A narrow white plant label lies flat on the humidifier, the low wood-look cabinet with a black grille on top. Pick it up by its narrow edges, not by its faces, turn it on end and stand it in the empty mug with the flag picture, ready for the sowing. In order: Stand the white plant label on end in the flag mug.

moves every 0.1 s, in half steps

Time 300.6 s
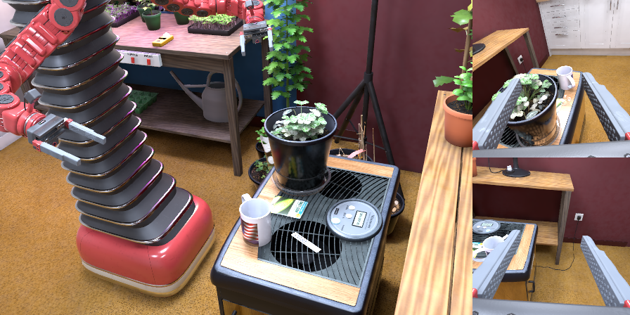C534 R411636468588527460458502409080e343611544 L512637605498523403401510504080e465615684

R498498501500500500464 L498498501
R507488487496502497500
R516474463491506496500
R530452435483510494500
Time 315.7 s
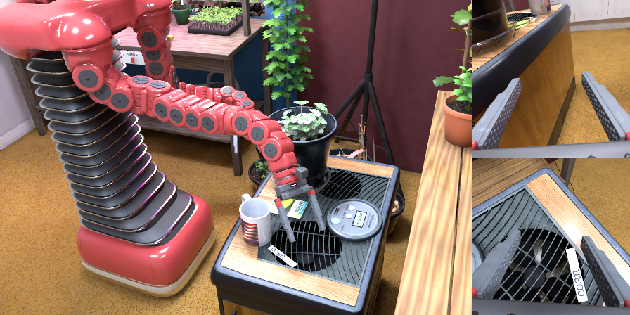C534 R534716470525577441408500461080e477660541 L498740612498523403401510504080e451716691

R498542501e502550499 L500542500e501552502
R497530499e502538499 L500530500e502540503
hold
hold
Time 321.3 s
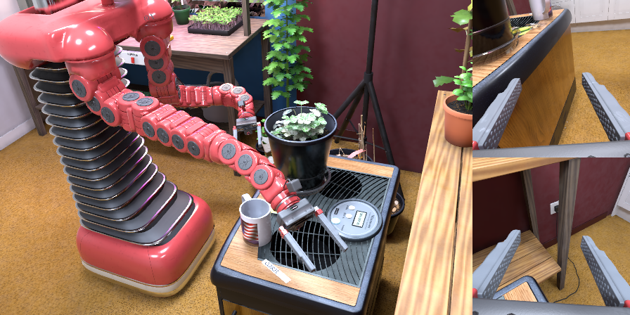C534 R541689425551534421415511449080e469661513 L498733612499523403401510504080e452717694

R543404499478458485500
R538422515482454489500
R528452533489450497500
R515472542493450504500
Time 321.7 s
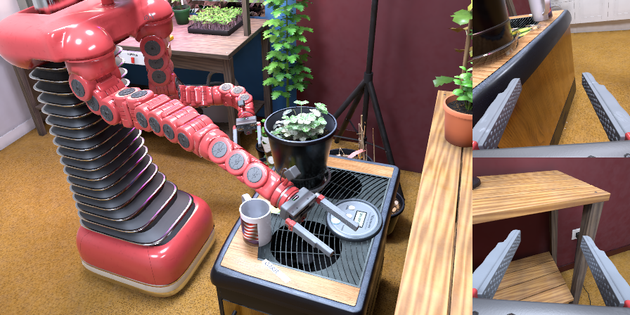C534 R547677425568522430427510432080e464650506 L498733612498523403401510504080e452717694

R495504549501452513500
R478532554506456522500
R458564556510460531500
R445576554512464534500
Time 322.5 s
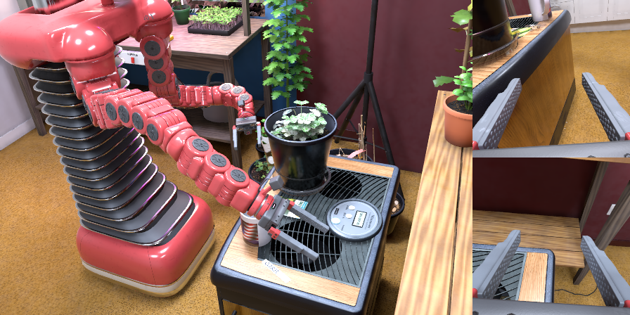C534 R536693439580548465459502409080e448638495 L498733612498523403401510504080e452717694

R390602525516490541500e447508484
R382600518515494542500e452514484
R384588515515498540500e456508488
R396574510513500536500e464510488
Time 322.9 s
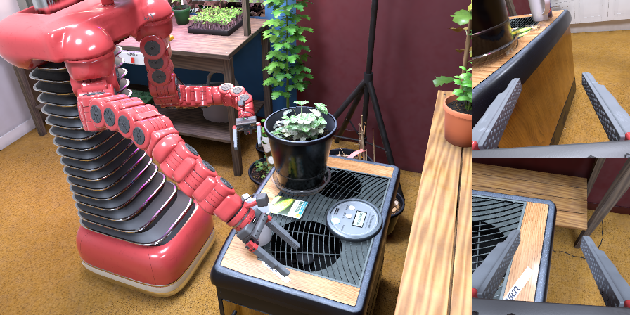C534 R519709442568568473463500407080e440640492 L498733612498523403401510504080e452717694

R421552506508500527500e476508490
R453532506e488504495
R477514504e496502497
hold
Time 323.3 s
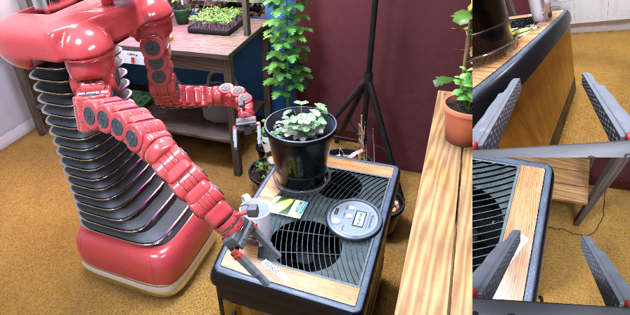C534 R509716443560576475462499407080e436641492 L498733612498523403401510504080e452717694

hold
hold
R498498501
R498506501e502510499 L499508503e502512499
R498520501e502524499 L499522503e502526499
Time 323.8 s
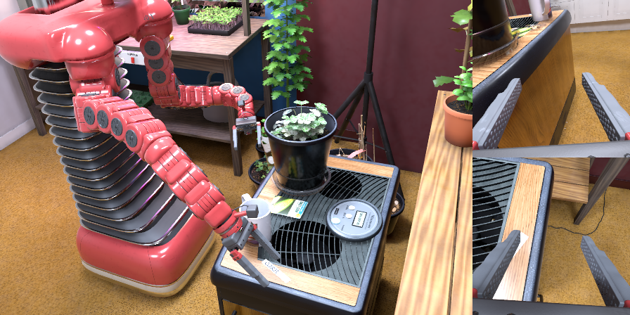C534 R509716443560576475463499407080e436641491 L498733612498523403401510504080e452717694

R498532501e502536499 L498534501e502538499
R498532501e502536499 L500534500e502536499
R498520501e503526498
hold
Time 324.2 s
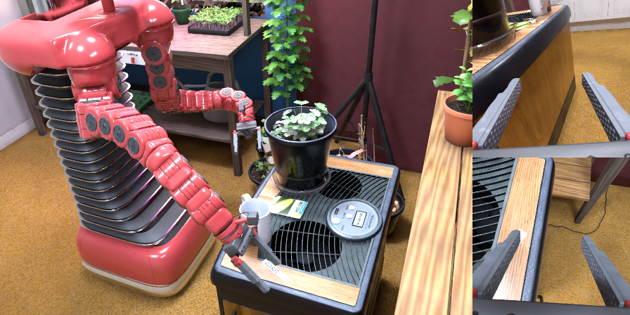C534 R509722443560577476463499407080e436647492 L498738612498523403401510504080e452722694

hold
hold
hold
R499516503e496522497
R500532504e499540494
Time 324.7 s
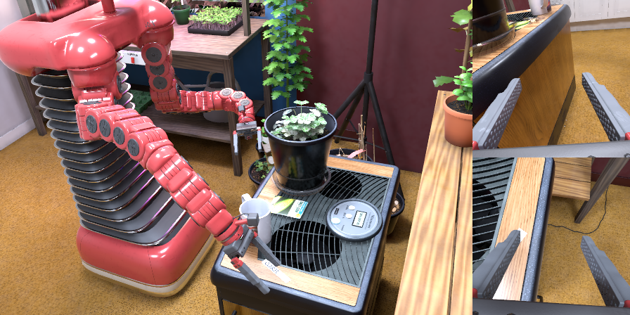C534 R509722443560577476463499407080e436647491 L498739612498523403401510504080e452723694

R500554504502502499500e496556493
R499560503e501556493
R499556503
R499544503
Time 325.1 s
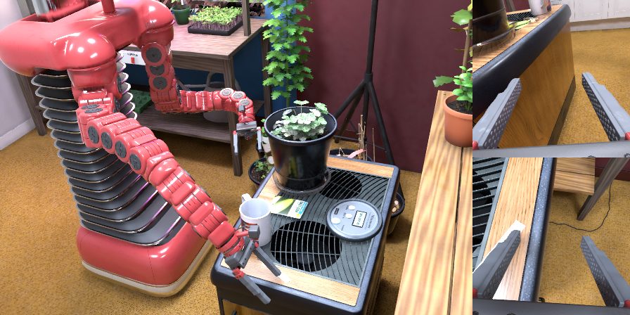C534 R509733443560577476462501408080e436656490 L498739612498523403401510504080e452723694

R498528501
R499518503
hold
hold
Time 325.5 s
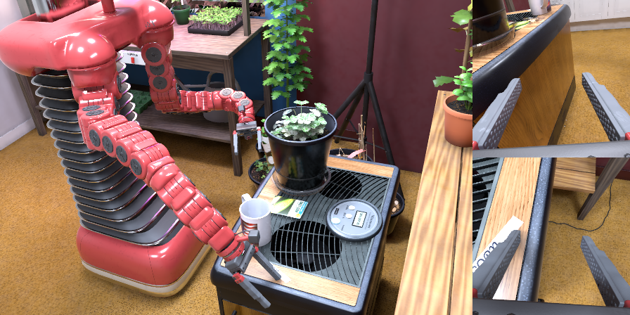C534 R509736443560576476462500408080e436659490 L498739612498523403401510504080e452723694

hold
R508502507
R518502511
R531502519
R538502527
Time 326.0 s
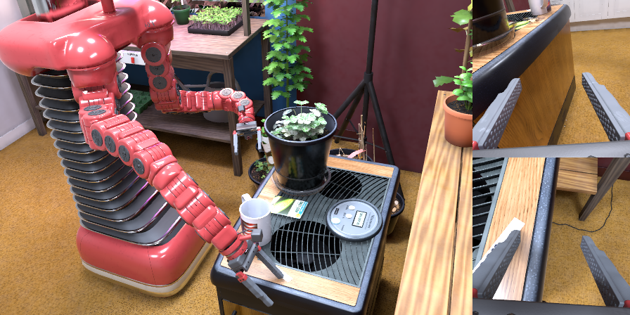C534 R511736444560576476462501408080e438659490 L498739612498523403401510504080e452723694

R541502537
R537502541
R530502541
R521502537
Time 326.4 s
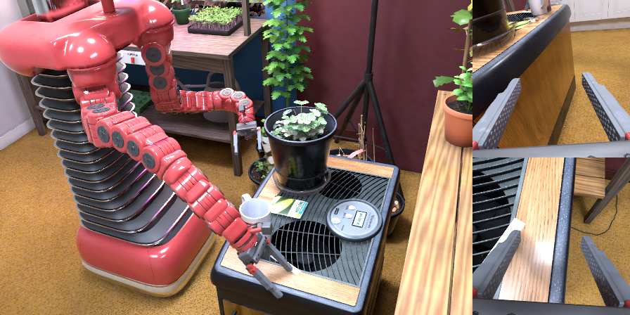C534 R517736450560576476462501408080e443658494 L498739612498523403401510504080e452723694

R512500525
R503494514
R499480507
R499466503
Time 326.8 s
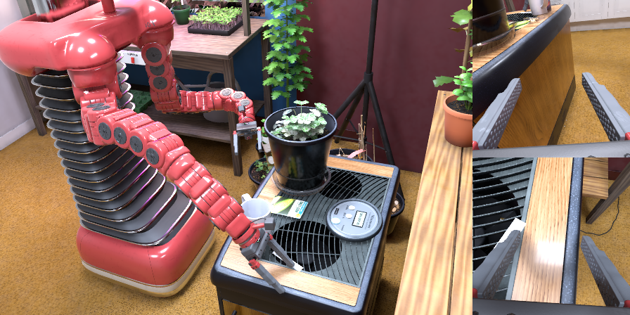C534 R519735453560576476462501408080e445657497 L498739612498523403401510504080e452723694

R497466499
hold
hold
R498496501
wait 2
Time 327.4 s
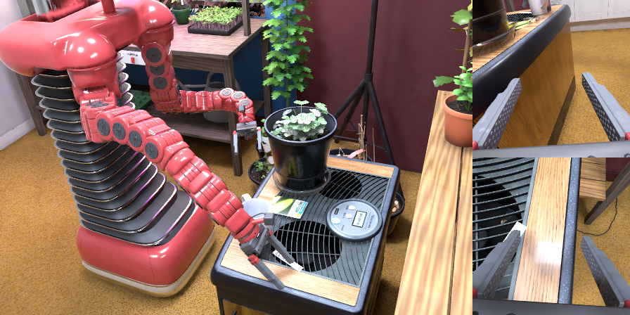C534 R519732453560577476462500408080e445653497 L498739612498523403401510504080e452723694

R503474510500492500460
R510454522500484500460
R523440549500474500460e484486504
R534444573500468500460e483500510
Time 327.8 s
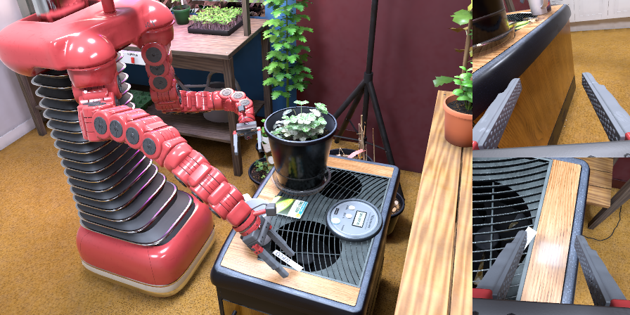C534 R521725457561577481470500405056e443651498 L498739612498523403401510504080e452723694

R530462575500468500460e483516507
R525476557499470498460
R512490534500480500466
hold
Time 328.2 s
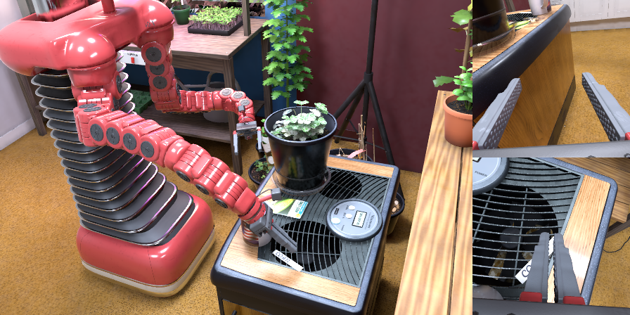C534 R525722466563577490485499401000e441653499 L498739612498523403401510504080e452723694

R502496508
hold
hold
R498496501
R498506501
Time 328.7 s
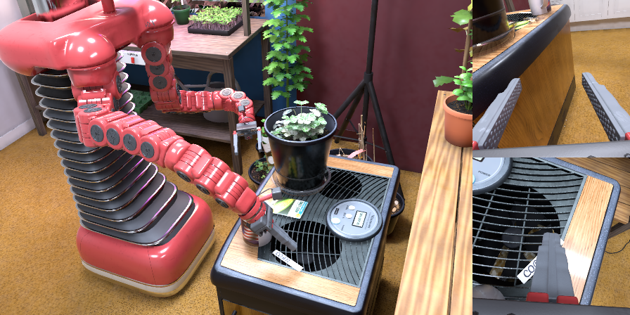C534 R525722467563577491486500401000e442653498 L498739612498523403401510504080e452723694

R498522501
R501542502501498497500
R501558502
R498560501
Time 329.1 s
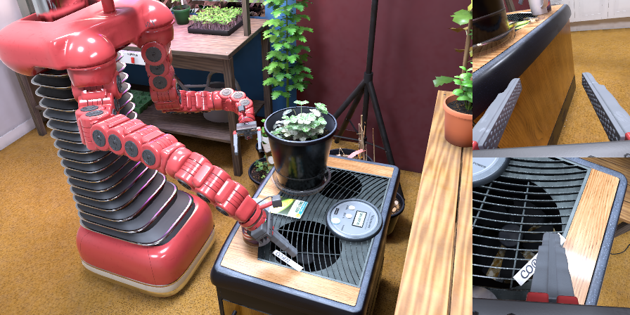C534 R525729467564576492487500401000e442657498 L498739612498523403401510504080e452723694

R499552503
R498536501
R497524499
R498514501
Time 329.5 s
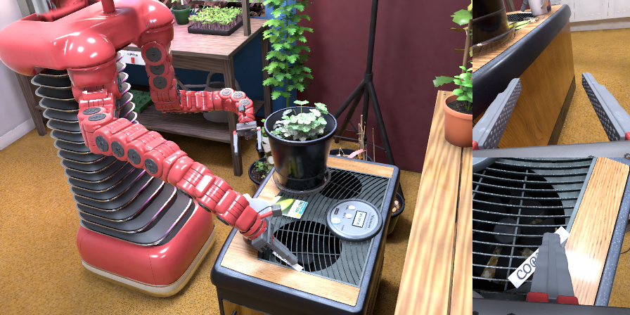C534 R525735467564576492487500401000e442663497 L498739612498523403401510504080e452723694

hold
hold
R488500495
R480500488
R463500479e476494486
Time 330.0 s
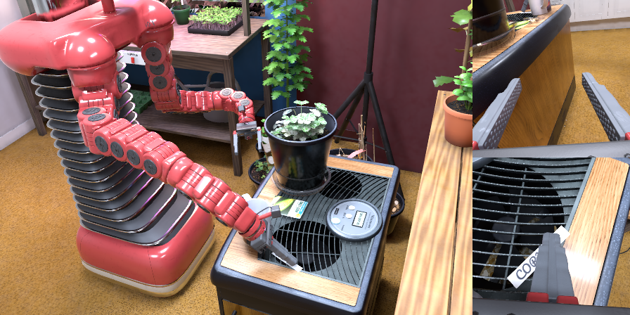C534 R524736466564576491487500401000e441664497 L498739612498523403401510504080e452723694

R456502474
R453502474
R460500479
R473498488
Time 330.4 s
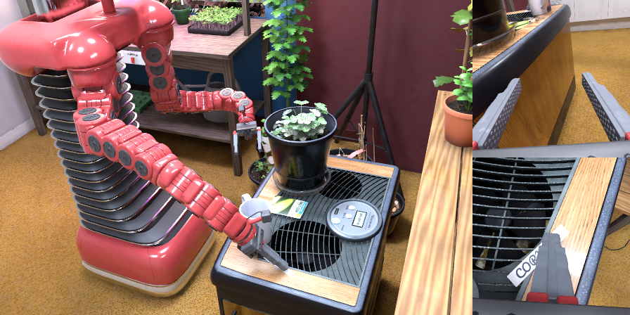C534 R518736462565576491487500401000e436663494 L498739612498523403401510504080e452723694

R485494494
R493480499
R497466499
R498466501
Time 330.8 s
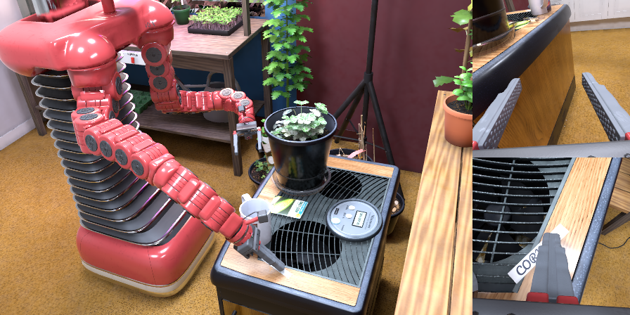C534 R516734461564576492487500401000e435661494 L498739612498523403401510504080e452723694

hold
hold
hold
hold
R497478506500490500500
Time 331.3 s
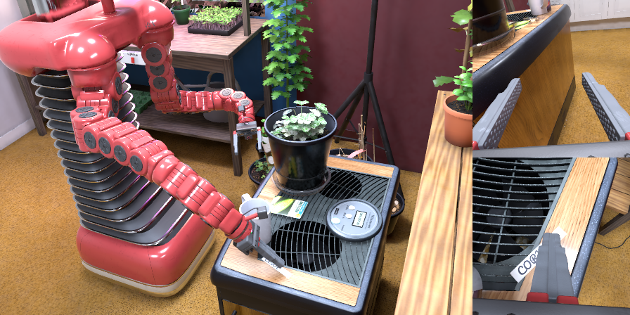C534 R516731461564576491487500401000e435659494 L498739612498523403401510504080e452723694

R494462515500480500500
R489448534500466500500
R484448553500458500500
R477458566500452500500e470512492 Le503500498
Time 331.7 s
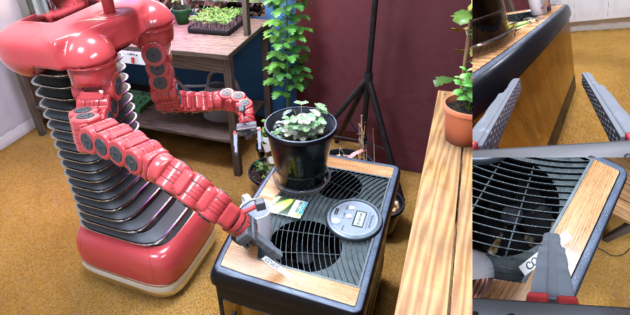C534 R515725465565576501501500400000e431658493 L498739612498523403401510504080e452723694

R475472569500450500500
R479484557500454500500
R484496541503462501500e505510484 Le503500498
R492498523502474499500e510498485
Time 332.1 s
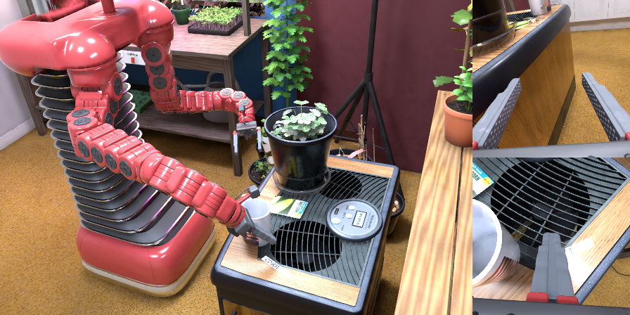C534 R512722475562577517526500404000e428660491 L498739612498523403401510504080e452723694

Re510496490 Le502496499
R498498505500494500500
hold
R499496503
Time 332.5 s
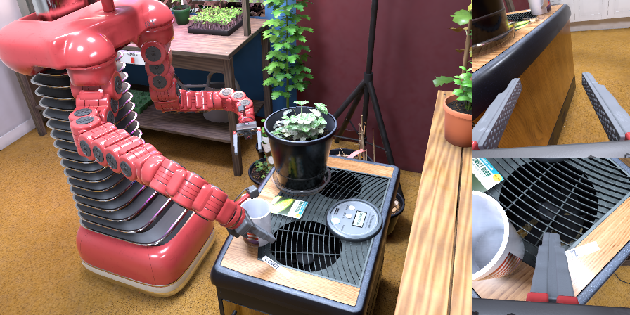C534 R511722476561576521532500405000e429660490 L498739612498523403401510504080e452722694

R498496501
R498506501
R497522499
R498542501
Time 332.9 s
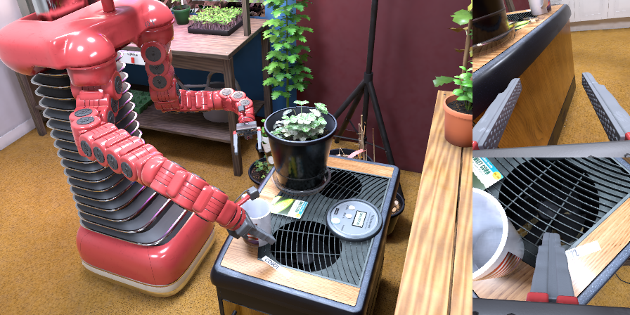C534 R511724476561577521533500405000e430660490 L498739612498523403401510504080e452722694

R498558501
R498560501
R500552500e512524498 Le503500501
R500536500
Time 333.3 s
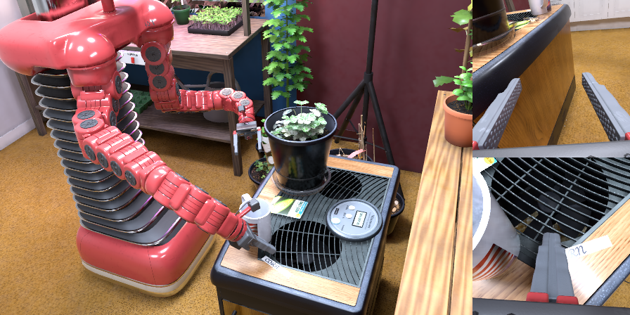C534 R511733476561576521533500405000e431666490 L498739612498523403401510504080e452722694

R497522499
R498512501 L498498501
hold
hold
hold
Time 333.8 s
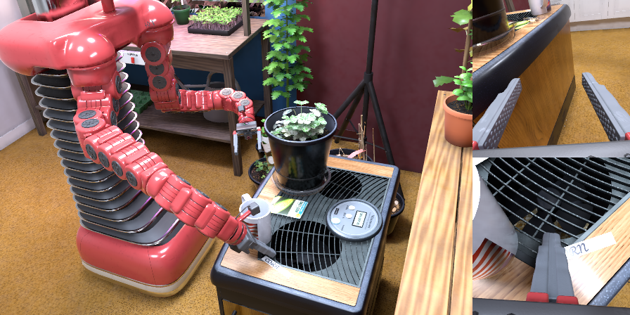C534 R511736476561576521532500405000e431667490 L498739612498523403401510504080e452722694

R490500494
R481500487
R468500476
R461500467
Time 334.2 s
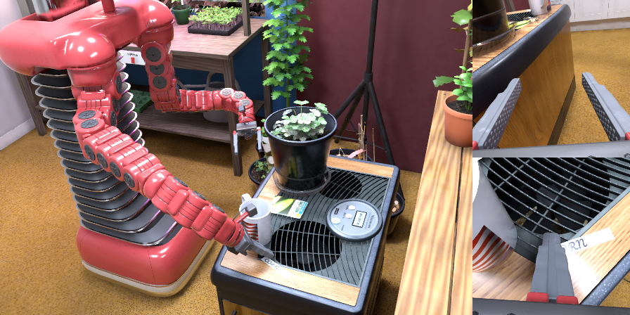C534 R509736475561576521533500405000e430667489 L498739612498523403401510504080e452722694

R463500466
R470500471
R480498481
R489492488
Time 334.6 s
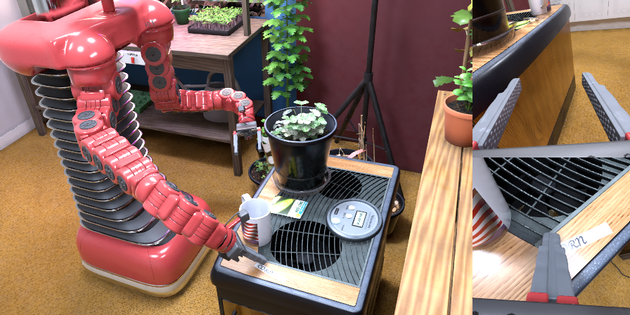C534 R504736470561576521533500405000e426668486 L498739612498523403401510504080e452722694

R495478496
R499464498
R498468501
R498480501
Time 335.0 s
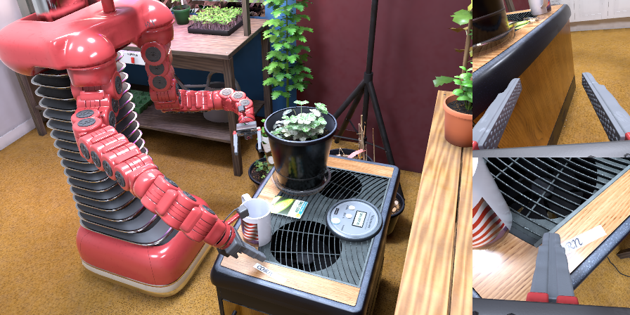C534 R504732469561577521532500405000e426664486 L498739612498523403401510504080e452722694

hold
hold
hold
R503476496500504500500
R506458490500510500500
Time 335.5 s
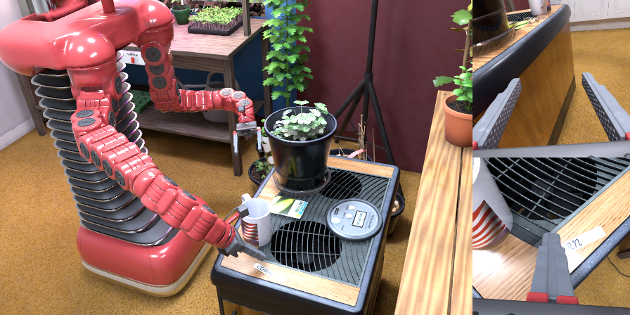C534 R504731469561577521532500405000e426663486 L498739612498523403401510504080e452722694

R517442472500520500500
R526442456500528500500
R529458454500530500500
R524476466500526500500
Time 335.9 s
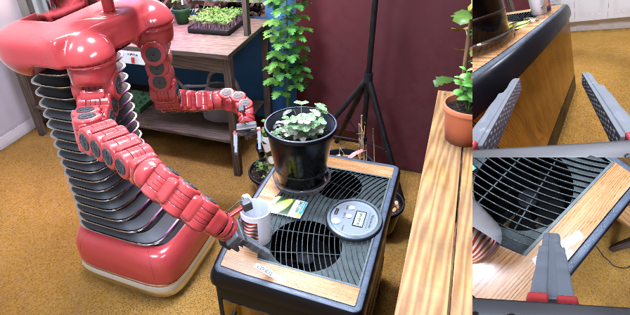C534 R507723463563577513519500402000e428655486 L498739612498523403401510504080e452722694

R512490480
hold
hold
hold
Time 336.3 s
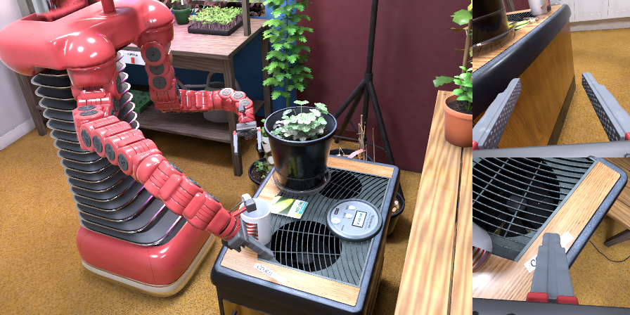C534 R509722461564577508512500401000e430653487 L498739612498523403401510504080e452722694

hold
R498514501e497520499
R500532500499502498500e500532500
R499552498e499550498
R499562498
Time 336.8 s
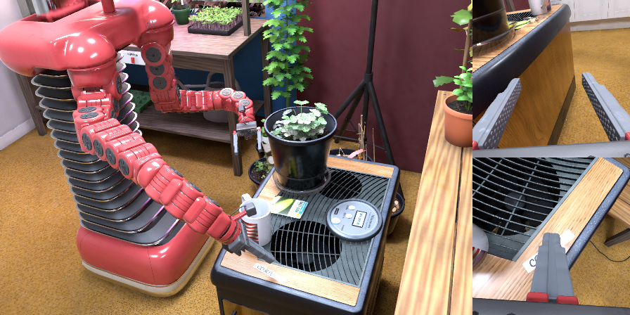C534 R509726460564576508512500401000e430657487 L498739612498523403401510504080e452722694

R498556501
R497548502
R498530501
R497516499
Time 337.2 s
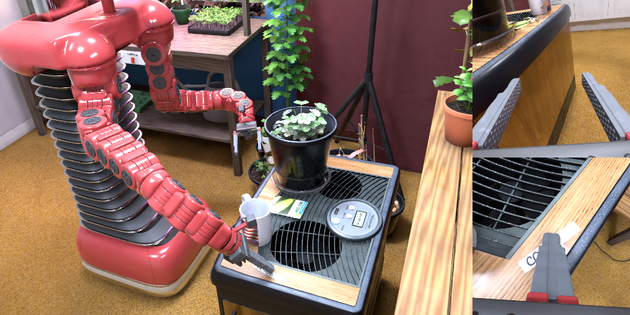C534 R509735460564576508512500401000e430664486 L498739612498523403401510504080e452722694

R500506500
hold
hold
hold
R490500506
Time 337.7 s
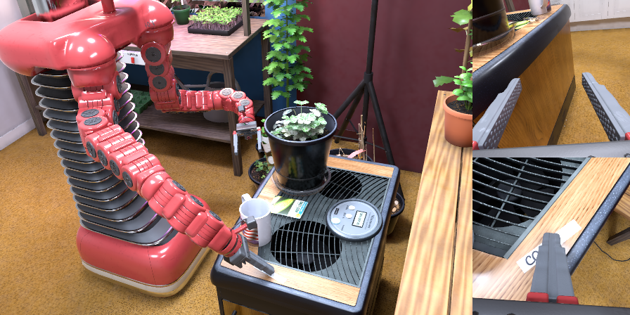C534 R509736460564576507512500401000e430665486 L498739612498523403401510504080e452722694

R478500510
R468500516
R465500515
R473498513
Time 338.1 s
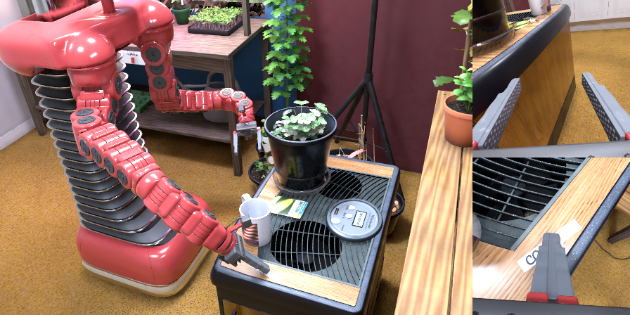C534 R505736462565576507511499401000e426664487 L498739612498523403401510504080e452722694

R484492509
R494478506
R497466502
R497468502
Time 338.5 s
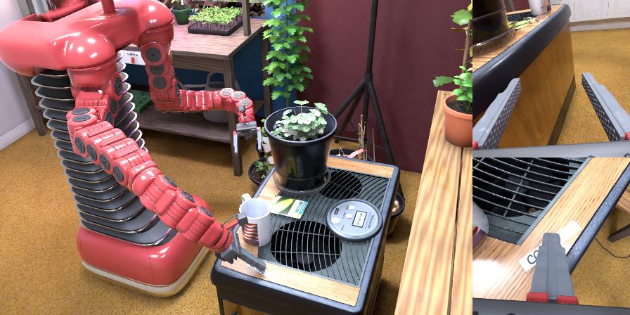C534 R504734463564576507511500401000e425661488 L498739612498523403401510504080e452722694

hold
R499490503
hold
hold
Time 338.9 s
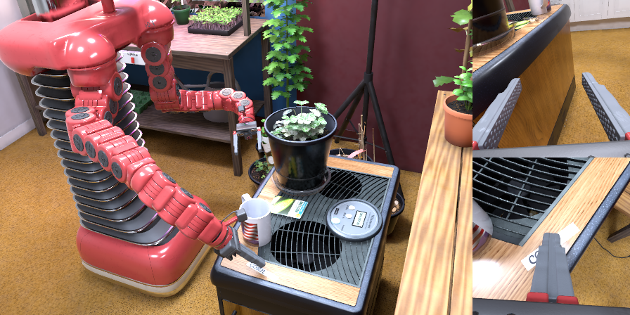C534 R503731463564576507512500401000e424660488 L498739612498523403401510504080e452722694

R500496500
hold
hold
R498478501
R500458500e498478501
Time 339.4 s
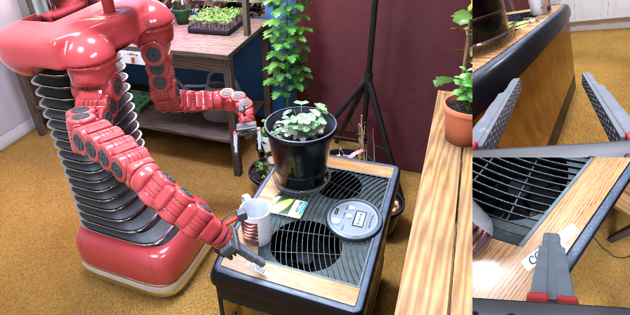C534 R503730463564576507512500401000e424659488 L498739612498523403401510504080e452722694

R503444501500502500500e496472505
R504444500e495480503
R504460500500502500500e495490503
Re500498500
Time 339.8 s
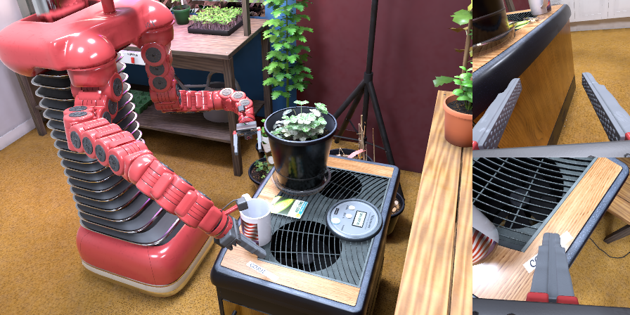C534 R504722463564576506511499401000e423655489 L498739612498523403401510504080e452722694

hold
hold
hold
R497514504
R497532504
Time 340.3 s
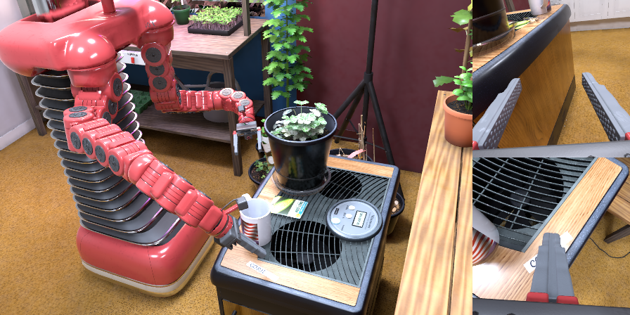C534 R504722463564577507511500401000e423655489 L498739612498523403401510504080e452722694

R497552504
R499562503
R498556501
R498544501
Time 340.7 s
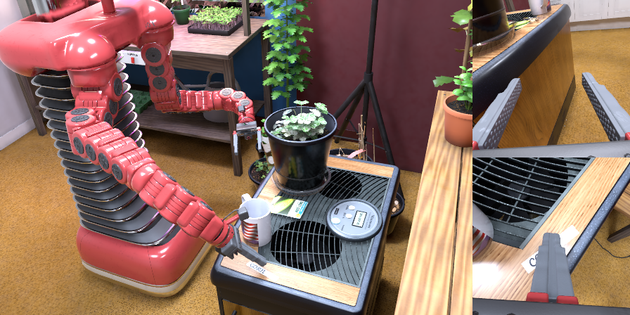C534 R504732463564576507511500401000e424661488 L498739612498523403401510504080e452722694

R497528499
R499518503
hold
hold
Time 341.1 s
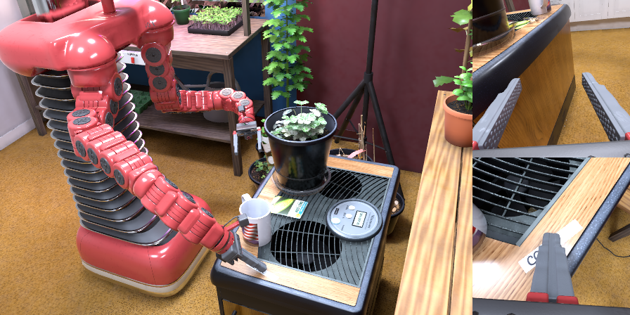C534 R504736463564576507511500401000e425664488 L498739612498523403401510504080e452722694

hold
R489500504
R477500508e480502505
R466502512e470502508
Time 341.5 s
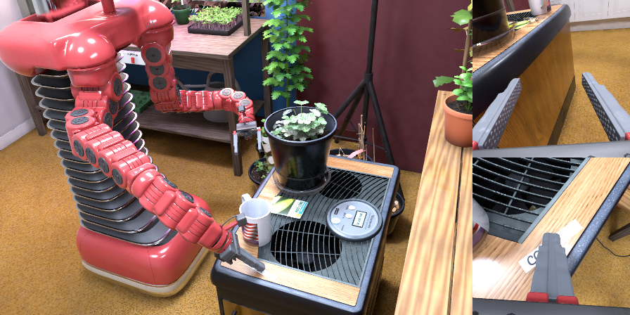C534 R503736463564576507511500401000e423664489 L498739612498523403401510504080e452722694

R464500513e468500509
R473498513e474502507
R484494509e489494504
R493480504e494490501
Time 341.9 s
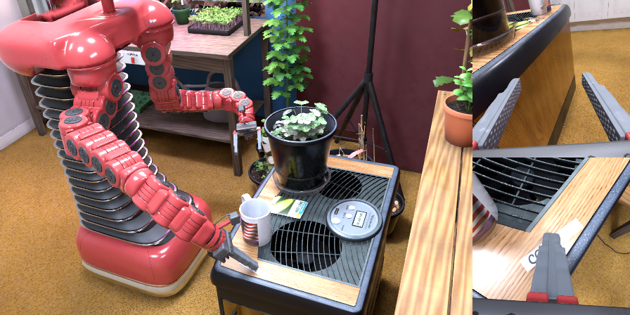C534 R498736465564576507511500401000e419664490 L498739612498523403401510504080e452722694

R497466502
R498464501
hold
hold
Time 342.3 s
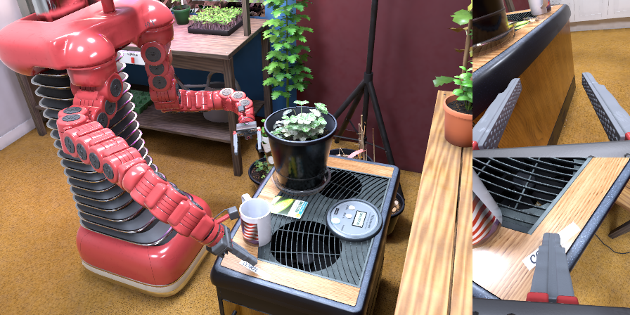C534 R498731465564577506511500401000e418661490 L498739612498523403401510504080e452722694

hold
R500478496500506500540
R501458486500510500540
R501444461500518500540
